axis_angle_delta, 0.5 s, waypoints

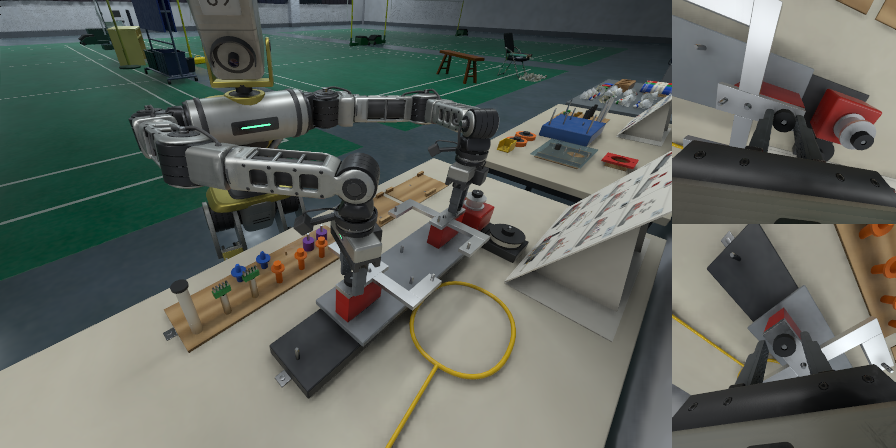R 538 38 144, 0 0 -100, -99 13 0, 46. L 438 405 145, 0 0 -100, -36 93 0, 28. Base. Camera 879 -180 559, -72 38 -58, 47 88 1

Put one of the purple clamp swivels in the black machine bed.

right position: -0.3 -0.5 1.8; rotation: 0.00 0.00 1.00 2.9
left position: -0.1 -0.3 2.0; rotation: 0.00 -0.01 -1.00 1.4; gripper: 5.0
base: 0.0 0.0 0.0
